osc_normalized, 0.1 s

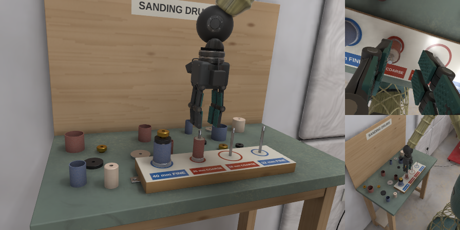R 593 -255 999, 0 1 -100, -40 -92 -1, 40. Camera 198 245 1180, 69 -67 -27, -68 -73 5

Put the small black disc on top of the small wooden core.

[0.014, -0.132, -0.008, 0.000, 0.000, 0.000, 0.29]
